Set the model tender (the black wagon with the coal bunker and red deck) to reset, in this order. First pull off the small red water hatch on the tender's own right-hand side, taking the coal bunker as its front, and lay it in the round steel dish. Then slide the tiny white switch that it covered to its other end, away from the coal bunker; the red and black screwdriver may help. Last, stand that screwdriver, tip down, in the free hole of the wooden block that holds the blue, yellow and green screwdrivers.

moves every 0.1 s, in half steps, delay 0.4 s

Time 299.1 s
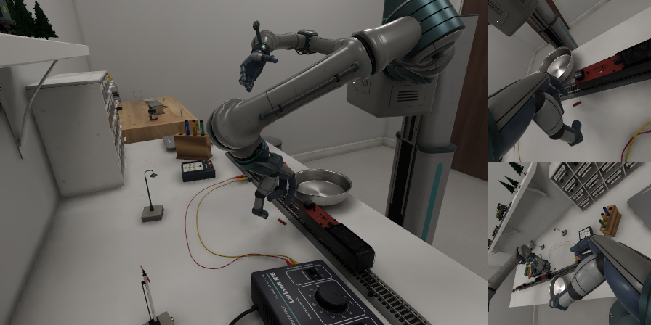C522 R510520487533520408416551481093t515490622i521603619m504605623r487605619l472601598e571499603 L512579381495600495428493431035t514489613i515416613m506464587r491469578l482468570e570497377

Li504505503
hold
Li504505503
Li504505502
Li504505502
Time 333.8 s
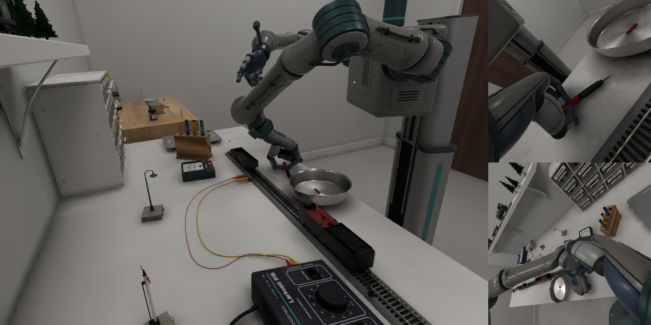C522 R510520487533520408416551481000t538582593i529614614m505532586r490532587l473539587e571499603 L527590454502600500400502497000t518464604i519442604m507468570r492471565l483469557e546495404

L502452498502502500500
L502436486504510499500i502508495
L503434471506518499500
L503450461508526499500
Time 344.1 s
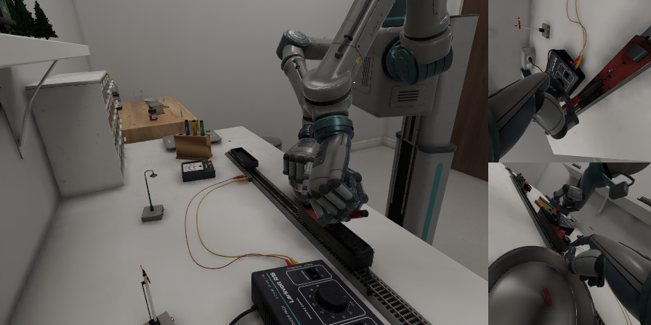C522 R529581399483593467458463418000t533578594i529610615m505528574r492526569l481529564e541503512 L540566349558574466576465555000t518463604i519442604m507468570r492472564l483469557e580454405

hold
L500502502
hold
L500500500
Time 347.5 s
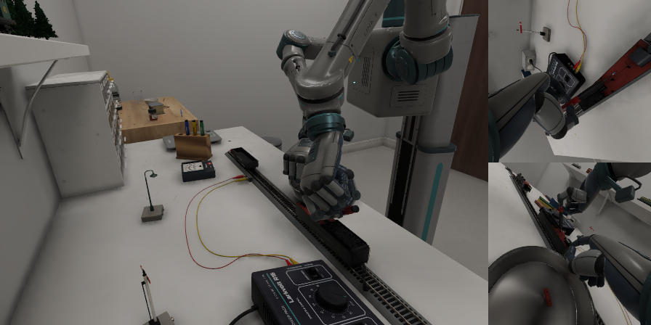C522 R529581399483593467458463418000t533578594i529610615m505528574r492526569l481529564e541503512 L538565351558574466576465555000t518463604i519442604m507468570r492472564l483469557e579454405

L496494503
L496494503
L496494503
L496494503
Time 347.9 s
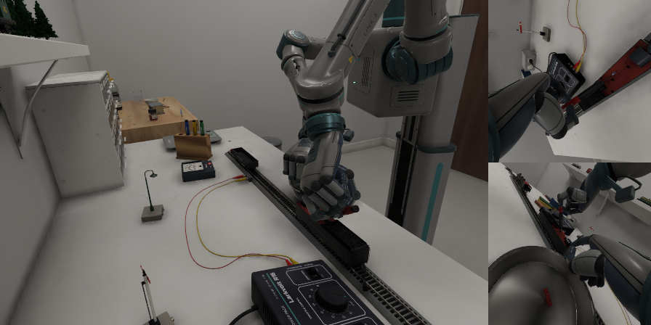C522 R529581399483593467458463418000t533578594i529610615m505528574r492526569l481529564e541503512 L537565351558574466576465555000t518463604i519442604m507468570r492472564l483469557e579454405

hold
hold
hold
L502502500
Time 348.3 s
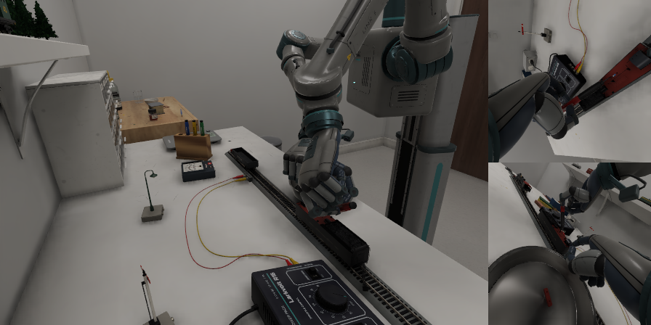C522 R529581399483593467458463418000t533578594i529610615m505528574r492526569l481529564e541503512 L537564351558574466576465555000t518463604i519442604m507468570r492472564l483469557e580454405

L504502497
L502502498
L502502498
L502504500
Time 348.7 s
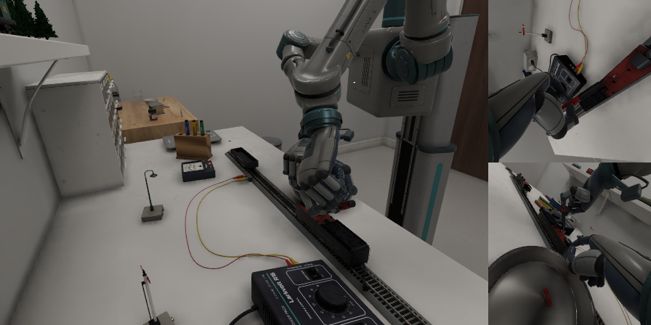C522 R529581399483593467458463418000t533578594i529610615m505528574r492526569l481529564e541503512 L536563351558574466576465555000t518463604i519442604m507468570r492472564l483469557e580454405

hold
L500502500
hold
hold
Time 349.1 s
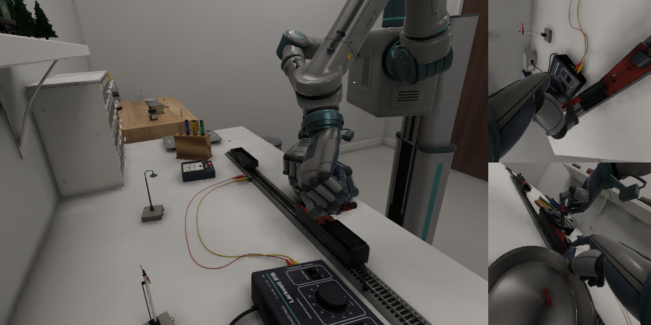C522 R529581399483593467458463418000t533578594i529610615m505528574r492526569l481529564e541503512 L537564351558574466576465555000t518463604i519442604m507468570r492472564l483469557e580454405

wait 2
L500502500
hold
L498502502
L498502502
hold
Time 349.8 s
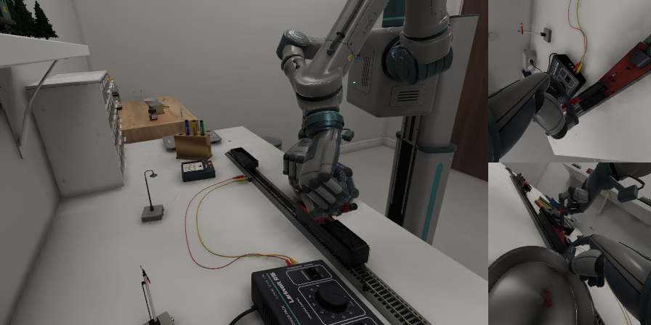C522 R529581399483593467458463418000t533578594i529610615m505528574r492526569l481529564e541503512 L537564351558574466576465555000t518463604i519442604m507468570r492472564l483469557e580454405

L500502502
hold
L498500502
L498500502
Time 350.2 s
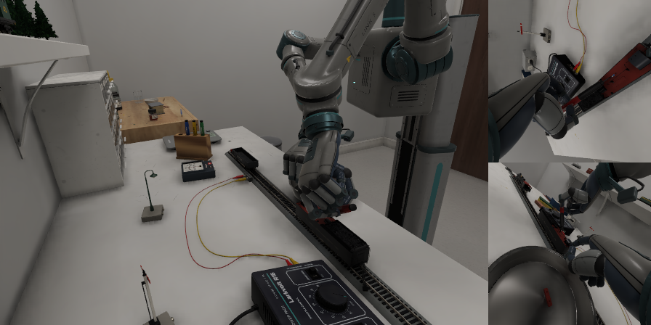C522 R529581399483593467458463418000t533578594i529610615m505528574r492526569l481529564e541503512 L537565351558574466576465555000t518463604i519442604m507468570r492472564l483469557e579454405

L499500504
hold
L498500502
L498500502
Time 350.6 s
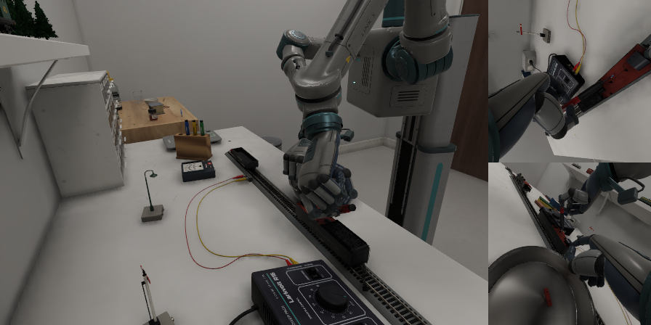C522 R529581399483593467458463418000t533578594i529610615m505528574r492526569l481529564e541503512 L537565352558574466576465555000t518463604i519442604m507468570r492472564l483469557e579454405

hold
hold
hold
L502498500
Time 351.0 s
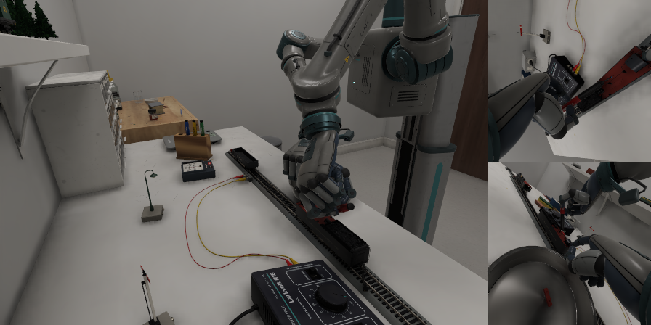C522 R529581399483593467458463418000t533578594i529610615m505528574r492526569l481529564e541503512 L536565352558574466576465555000t518463604i519442604m507468570r492472564l483469557e579454405

L502496498
L502496498
L501498496
L503500493
L503500493t499494494
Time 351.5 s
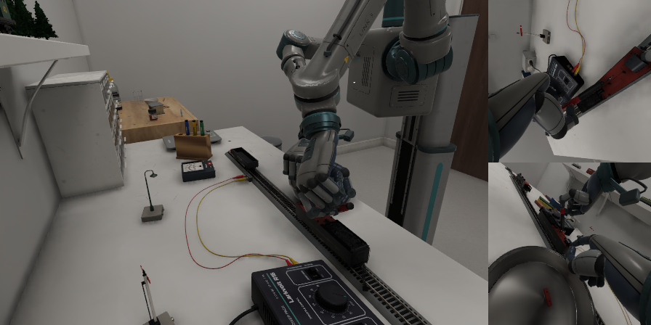C522 R529581399483593467458463417000t533578594i529610615m505528574r492526569l481529564e541503512 L537565352558574466576465555000t518463604i519442604m507468570r492472564l483469557e579454406

hold
L500502500
L500504500
L500504500
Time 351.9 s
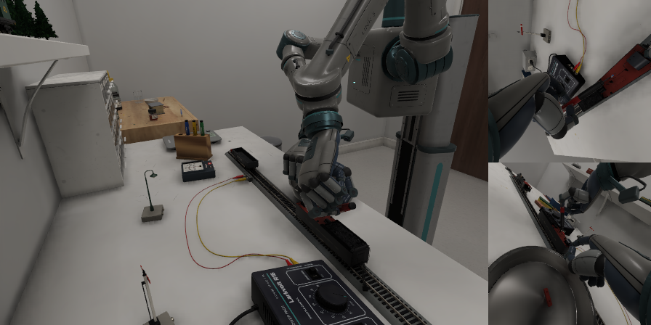C522 R529581399483593467458463418000t533578594i529610615m505528574r492526569l481529564e541503512 L537565351558574467576465555000t518463604i519442604m507468570r492472564l483469557e580454405

hold
hold
hold
L500500498
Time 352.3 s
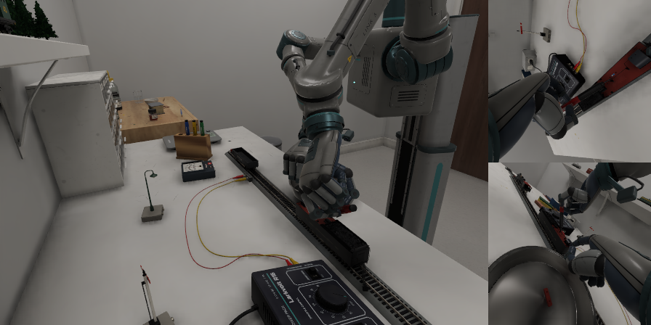C522 R529581399483593467458463418000t533578594i529610615m505528574r492526569l481529564e541503512 L537565351558574467576465555000t517463603i519442604m507468570r492472564l483469557e579454405

hold
L498502498
L496502499e492502503
L498502498e493500505
L500502500
L500502500
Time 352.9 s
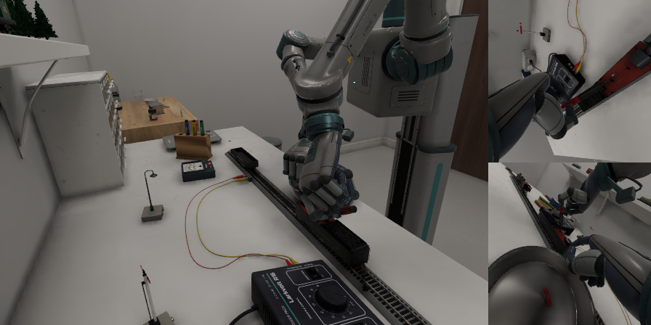C522 R529581399483593467458463417000t533578594i529610615m505528574r492526569l481529564e541503512 L537565351558574466576465555000t517463603i519442604m507468570r492472564l483469557e579455405

Lt501495496
hold
hold
hold
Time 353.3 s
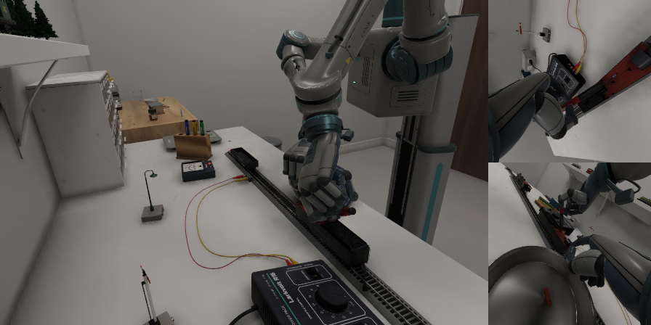C522 R529581399483593467458463418000t533578594i529610615m505528574r492526569l481529564e541503512 L537566351558574466576465555000t517463603i519442604m507468570r492472564l483469557e578455405

L500500502
hold
L498500502
L498502502
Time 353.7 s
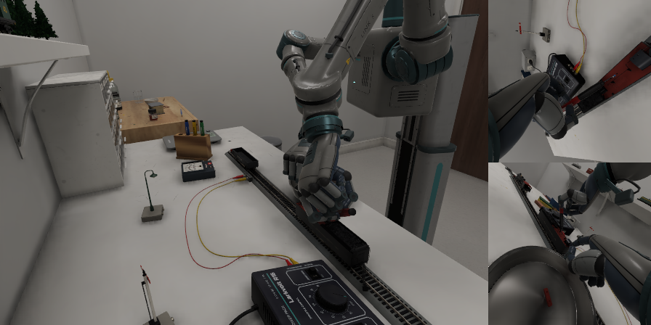C522 R529581399483593467458463418000t533578594i529610615m505528574r492526569l481529564e541503512 L537566351558574466576465555000t517463603i519442604m507468570r492472564l483469557e578455405

Ri500499501 L498502502
Ri501500500 L498500502
L499500504
Ri500501500
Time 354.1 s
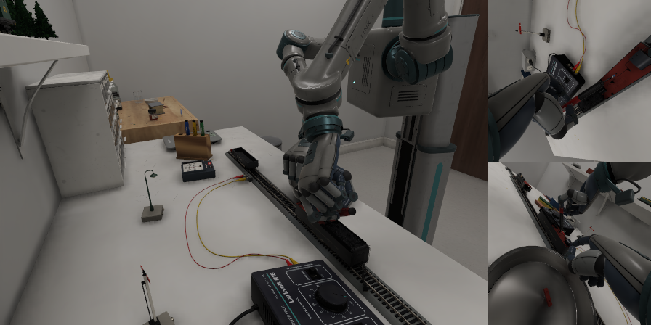C522 R529581399483593467458463418000t533578594i529610615m505528574r492526569l481529564e541503512 L537566351558574466576465555000t517463603i519442604m507468570r492472564l483469557e578455405

L498500502
R500500498 L498500502
Ri501502499
R500500500i501502499 L500500500
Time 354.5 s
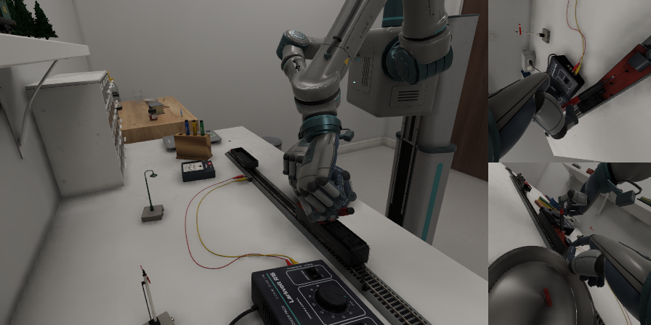C522 R529581399483593467457463418000t533578594i529609616m505528574r492526569l481529564e541503512 L536566352558574466576465555000t517463603i519442604m507468570r492472564l483469557e578455406

hold
hold
Ri502502499
Ri502503498
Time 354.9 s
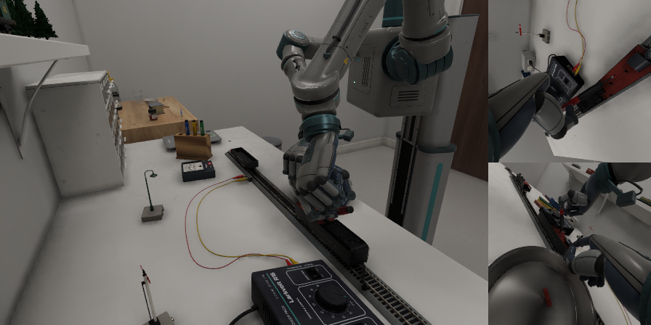C522 R529581399483593466457463418000t533578594i528609617m505528574r492526569l481529564e541503512 L536566352558574466576465555000t517463603i519442604m507468570r492472564l483469557e578455406

hold
hold
hold
hold
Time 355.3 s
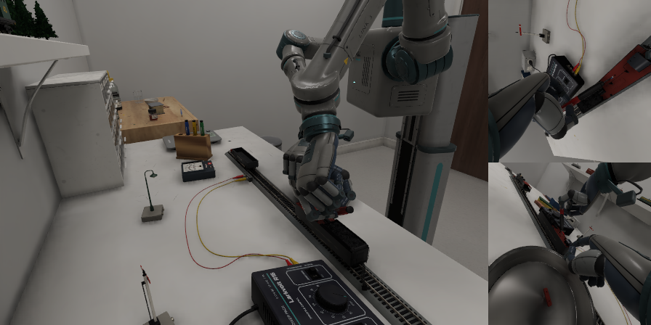C522 R529581400483593467457463418000t533578594i528609616m505528574r492526569l481529564e541503512 L536566352558574467576465555000t517463603i519442604m507468570r492472564l483469557e578455406

Ri501502499
hold
L502500498
Ri501501499 L501496496
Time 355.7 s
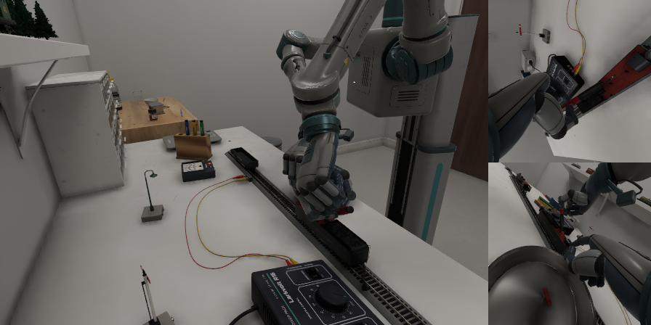C522 R529581400483593467457463418000t533578594i529610615m505528574r492526569l481529564e541503512 L536566352558574467576465555000t517463603i519442604m507468570r492472564l483469557e578455406

R500500502i501501500 L501490496
R499498504 L501486494t500495497i502509495
R498490513i499499501 L503482493
R497484519 L503480493
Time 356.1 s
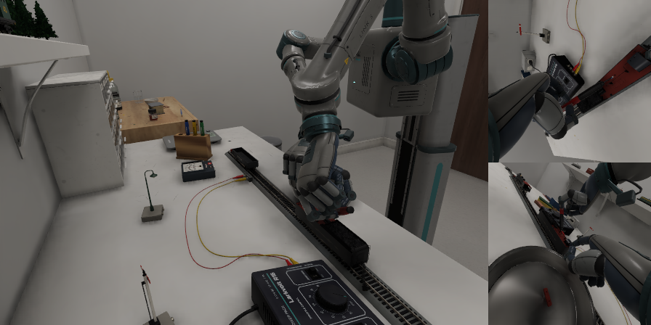C522 R529581400483593467457463418000t533578594i529611615m505528574r492526569l481529564e541503512 L536566351558574467576465555000t517463603i519442604m507468570r492472564l483469557e578455406

R498480525 L501478496
R502478524 L499480496
R501482516 L500486498
R501492506
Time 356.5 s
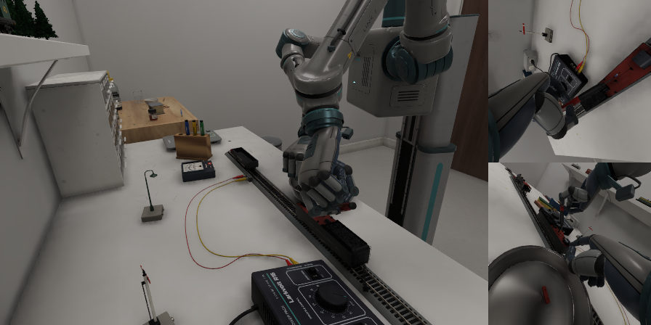C522 R529579402483593467458463418000t533578594i529611615m505528574r492526569l481529564e540501514 L537562350558574466576465555000t517463604i520442604m507468570r492472564l483469557e581453405

hold
hold
R497482517 L492478514500510500500
R494464538 L483456529500518500500
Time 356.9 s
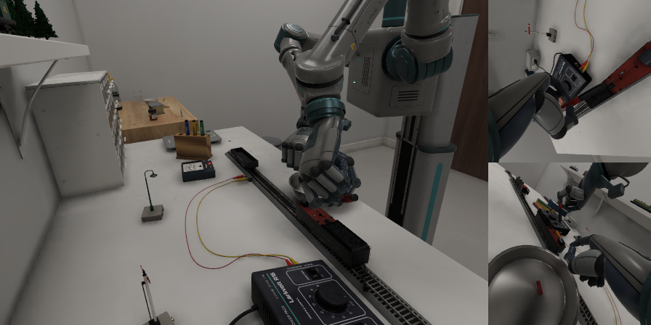C522 R529575405483593467458463418000t533578594i529610616m505528574r492526569l481529564e539497517 L537559350558574466576465555000t517463604i520442604m507468570r492472564l483469557e583452406

R491448556 L472440549498526500500
R487444567500502500500e500452569 L459440566496530503500e522470555
R483450580500506500500 L448456578492530503500e500474569
R479460591500510500500 L440474587489530504500e491484564
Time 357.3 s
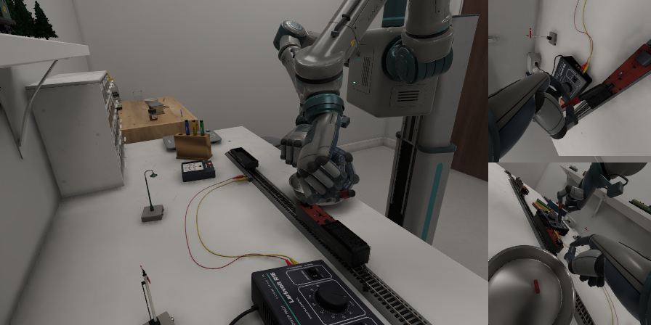C522 R528572409483593467457463418000t533578594i529610616m505528574r492526569l481529564e539493521 L535555352556574463580465549000t517463604i520442604m507468570r492472564l483469557e586450407

R478474595500516500500 L436484590487528506500e485492557
R478488597502518500500 L438486588487528506500e485494555
R476494599502520500500 L440486587489528506500e483496556
R476494599502520500500 L440488589489528506500
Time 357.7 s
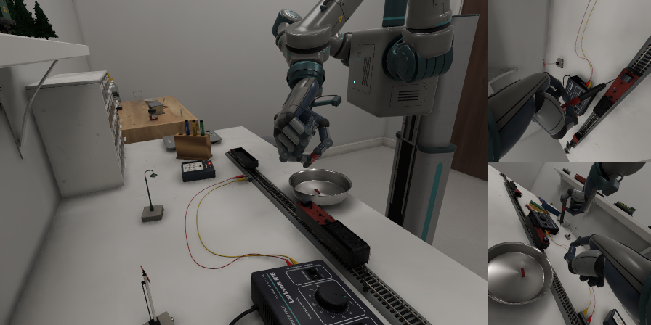C522 R525562424482593467455462419000t533578594i529610616m505528574r492526569l481529564e539486534 L525545365545573449589469534000t517463604i520442604m507468570r492472564l483469557e588446417

R475494600502520498500 L438488590487528508500
R475494600500520500500 L438486588487528508500
R476494599500522500500e536494579 L440486587489528506500
R476494599502522500500e542498578 L440486589489528506500
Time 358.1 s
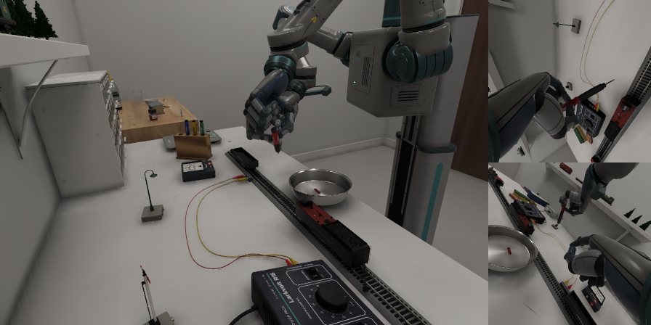C522 R520558448477593470443462427000t533578594i529610616m505528574r492526569l481529564e543480556 L509541387527568432596476514000t517463604i520442604m507468570r492472564l483469557e584444433

R476492597502520500500 L440486587487528508500
R476492597502520500500 L440488585487528508500
R474494598502520500500 L440488585489530508500e481510519
R474494598500520500500 L442490585491534508500e480508499
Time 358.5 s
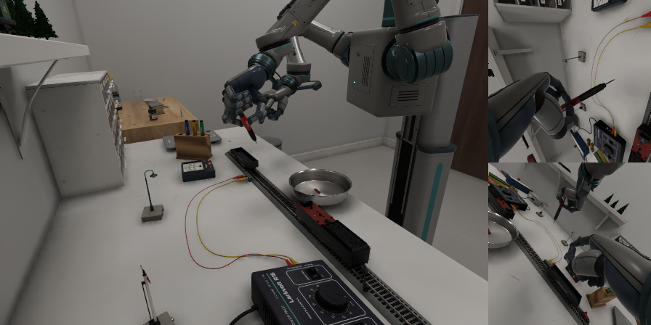C522 R514556470473593474432462437000t533578594i529610616m505528574r492526569l481529564e551479574 L495538406508562422598482496000t517463604i520442604m507468570r492472564l483469557e580446443

R476492597500520500500 L443488581493536509500e482508491
R476492597502520500500 L448490574495536509500e485508496
R476492597502520500500 L453492567497536509500
R476492595502520500500e567526547 L456494562499538508500
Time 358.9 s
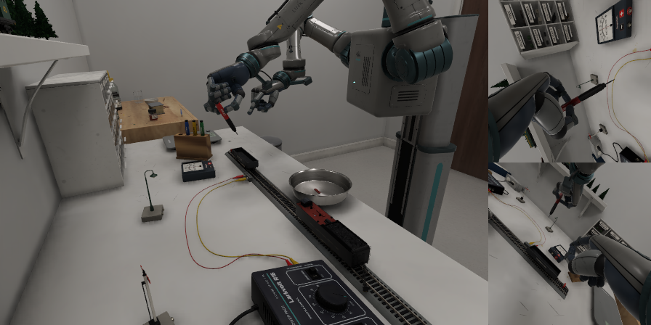C522 R509555492469593478423462448000t533578594i529610616m505528574r492526569l481529564e564480590 L481535424486555417596486475000t517463604i520442604m507468570r492472564l483469557e576448449

R476494587502520500500 L456494560499538508500
R481494576502518500500 L458494560499536508500t502495496
R483494566502514500500 L457494558501538508500
R485496555500512500500e539538524 L455492556501538508500
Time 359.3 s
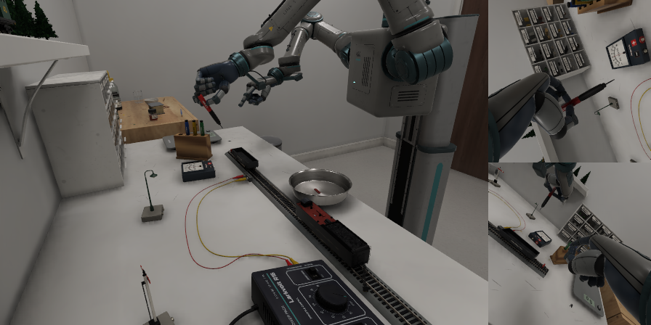C522 R504553511467593482417462458000t533578594i529610616m505528574r492526569l481529564e575483600 L470533438464551422588490453000t517463604i520442604m507468570r492472564l483469557e574450448

R489498540500508500500e528548520 L455492556499538508500
R491498530502506500500e521544517 L453494559499538508500
R495500517 L453494559501538508500
R499498506500502500500 L455494556501538508500
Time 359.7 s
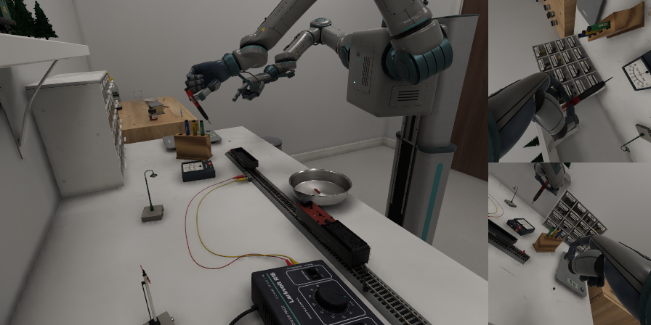C522 R500552528465593487413462469000t533578594i529610616m505528574r492526569l481529564e589492609 L458532454438548438569495428000t518463604i520443604m507468570r492472564l483469557e568452443

L455494554499538508500
L453494555502538510500
L453496555502538510500
L453496555499538508500
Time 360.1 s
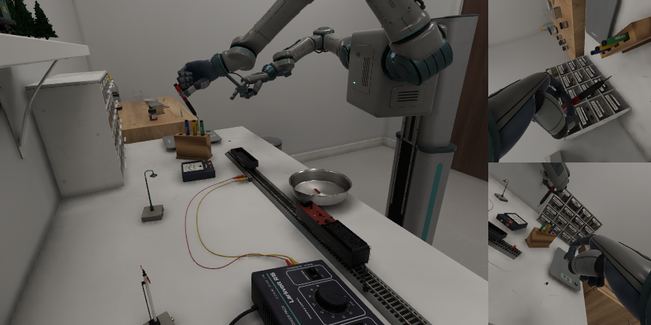C522 R499552532465593488412463472000t533578594i529610616m505528574r492526569l481529564e593498611 L448530468421544458546498411000t519463604i520443604m507468570r492472564l483469557e559459432

L451494555499538508500
L452496553501536508500
L457506548501534508500
L464518541501530506500
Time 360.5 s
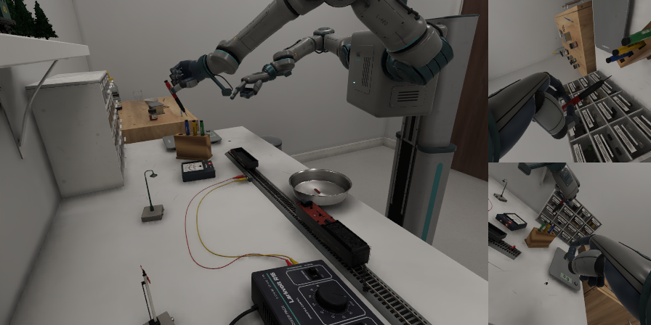C522 R499552532465593488412463472000t533578594i529610616m505528574r492526569l481529564e593498611 L437529482409538482519499402000t519463604i520443604m507468570r492472564l483469557e549473423

L482538523501518504500
L498552513501508504500
L506546509
L507536507
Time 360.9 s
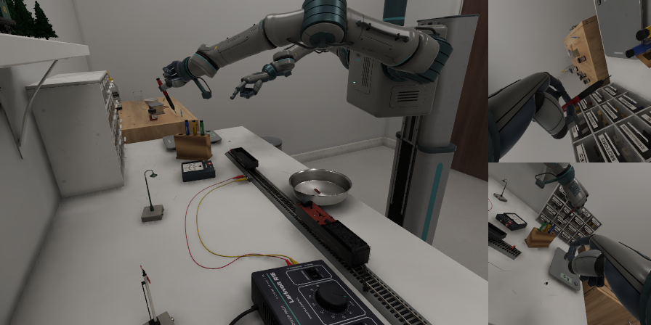C522 R499552532465593488412463472000t533578594i529610616m505528574r492526569l481529564e593498611 L428530495406534505494500400000t519463604i520443604m507468570r492472564l483469557e540495420

L505520503
hold
L500498500
R500500498
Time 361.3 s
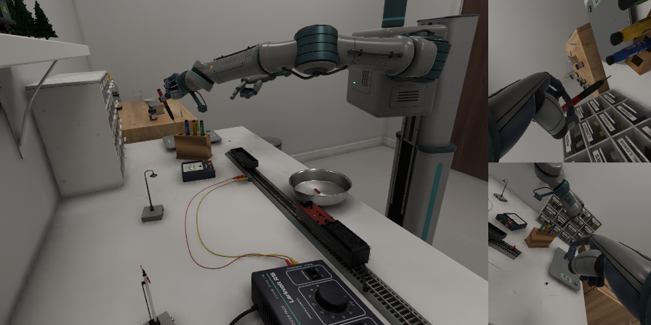C522 R499552532465593488412463472000t533578594i529610616m505528574r492526569l481529564e593498611 L428539497406532508491500400000t519463604i520443604m507468570r492472564l483469557e538505420

hold
hold
L503508495
L509518492
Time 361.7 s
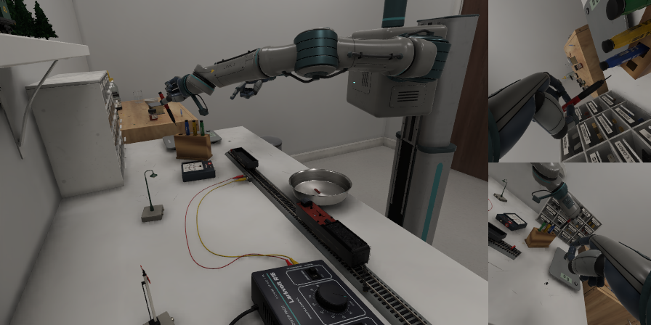C522 R499552532465593488412463472000t533578594i529610616m505528574r492526569l481529564e592498611 L428540497406532509491500400000t519463604i520443604m507468570r492472564l483469557e538505419

R500500500 L509520490
L509518490
L507516493
L505512495
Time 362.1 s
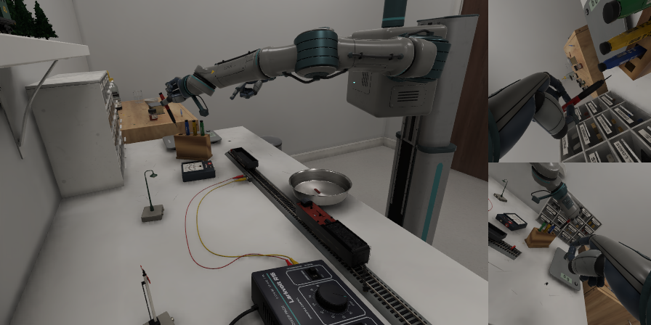C522 R499552532465593488412463472000t533578594i529610616m505528574r492526569l481529564e592498611 L429541496406532509491500400000t519463604i520443604m507468570r492472564l483469557e538506418

L502506498
hold
hold
hold
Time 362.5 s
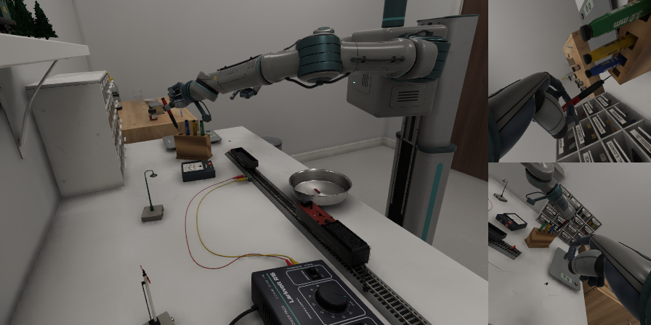C522 R499552532465593488412463472000t533578594i529610616m505528574r492526569l481529564e592498611 L430545495406532509491500400000t519463604i520443604m507468570r492472564l483469557e539508416

L502502500
L502506500500500498500
L502510500
L502510502
L504510499
L504510499
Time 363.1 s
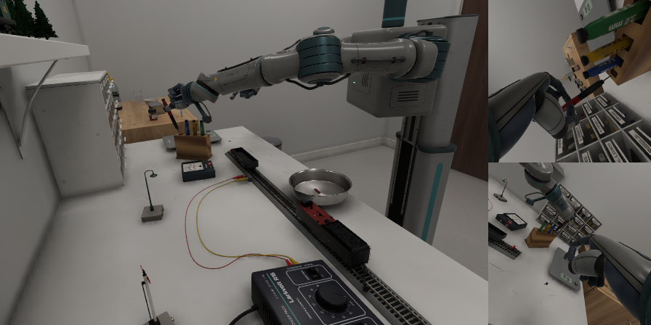C522 R499552532465593488412463472000t533578594i529610616m505528574r492526569l481529564e592498611 L431545495406533509491500400000t519463604i520443604m507468570r492472564l483469557e539509415

L504510499
L504510499
L504510499
L506510499500500498500
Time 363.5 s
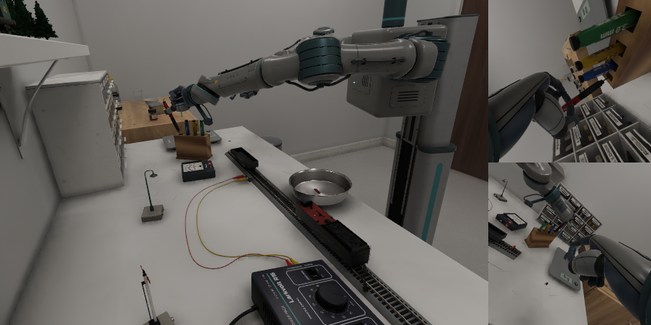C522 R499552532465593488412463472000t533578594i529610616m505528574r492526569l481529564e592498611 L431548494406533509491500400000t519463604i520443604m507468570r492472564l483469557e539510415

L506508499
L506508499500500498500
L506510499499500496500
L506506499499500496500
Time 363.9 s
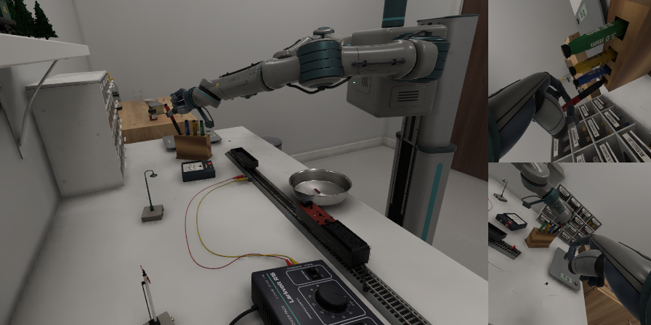C522 R499552532465593488412463472000t533578594i529610616m505528574r492526569l481529564e592498611 L432550495406533509491500400000t519463604i520443604m507468570r492472564l483469557e539511414

L508506501499500496500
L508506501499500496500
L508506499499500496500
L508510499499500494500
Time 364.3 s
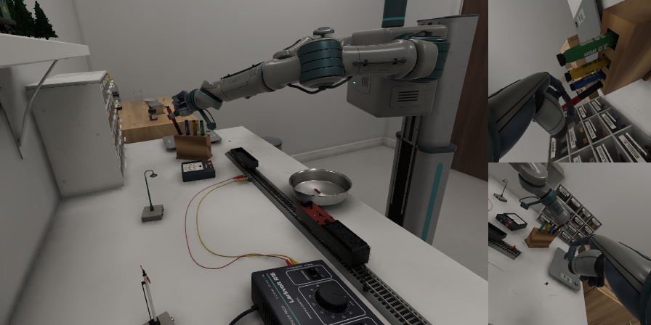C522 R499552532465593488412463472000t533578594i529610616m505528574r492526569l481529564e592498611 L433552494407535508491500400000t519463604i520443604m507468570r492472564l483469557e539510414

L506510499
L506508501499500494500t499495496
L506508499499500494500
L504508501501500494500
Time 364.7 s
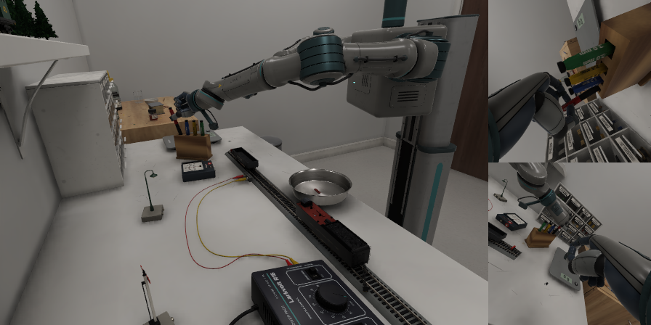C522 R499552532465593488412463472000t533578594i529610616m505528574r492526569l481529564e592498611 L435554494408538508491500400000t519463604i520443604m507468570r492472564l483469557e539508414

L504512499501500494500
L504510499499500494500
L504508499
hold
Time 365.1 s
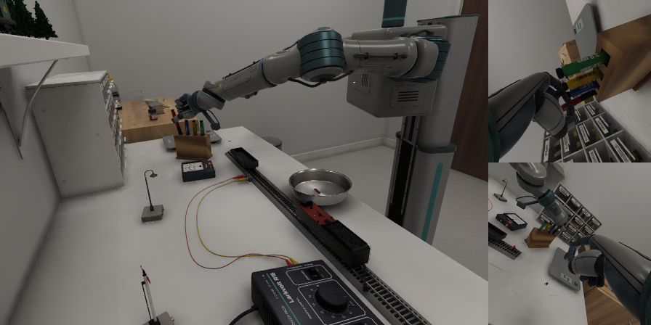C522 R499552532465593488412463472000t533578594i529610616m505528574r492526569l481529564e592498611 L437556494410542508491500400000t518463604i520443604m507468570r492472564l483469557e539507414

hold
hold
L500502500500500498500
L500504500
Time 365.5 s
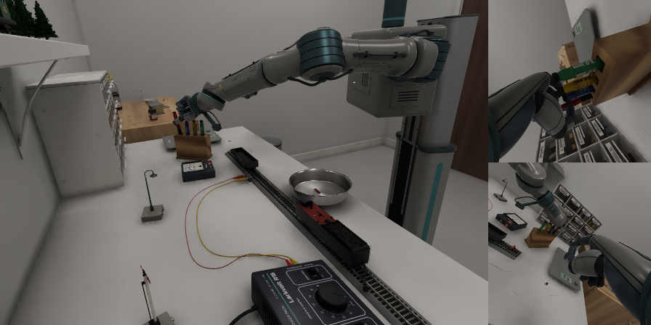C522 R499552532465593488412463472000t533578594i529610616m505528574r492526569l481529564e592498611 L437557494411545508491500400000t518463604i520443604m507468570r492472564l483469557e539506415

L500506500499500496500
L500508500
L500508500499500496500
L500498500500500500500
L498494500
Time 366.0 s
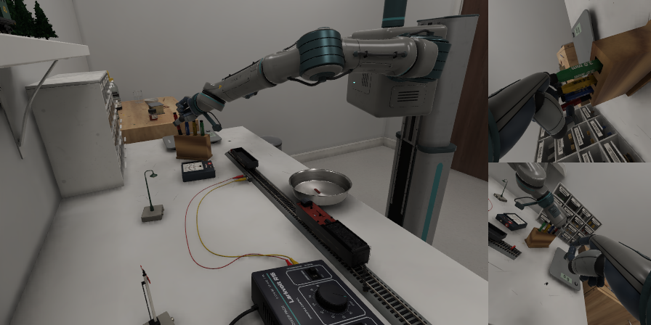C522 R499552532465593488412463472000t533578594i529610616m505528574r492526569l481529564e592498611 L437558494411546508491500400000t518463604i520443604m507468570r492472564l483469557e539506415

hold
hold
hold
hold
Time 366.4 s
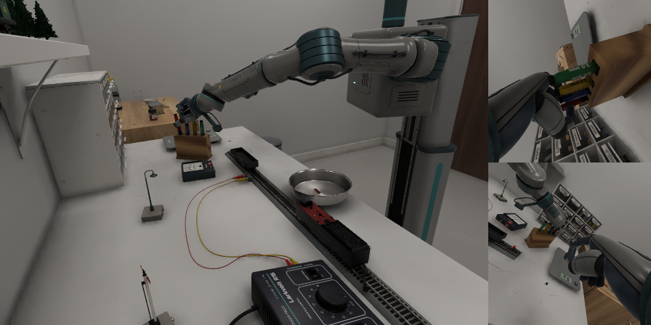C522 R499552532465593488412463472000t533578594i529610616m505528574r492526569l481529564e592498611 L437559494412547508491500400000t518463604i520443604m507468570r492472564l483469557e539506415

Lt500497498i500505497r500500499
L500500502500500498500t500499500i500501500r500500499l501500500
Lt500502500i500498500r499500500l499500500
Lt500504501i500496501r499500500l500500501
Lt499506499i499493501m500500503r500500502l500500502
Lt500507500m500498509r500499505l500500504
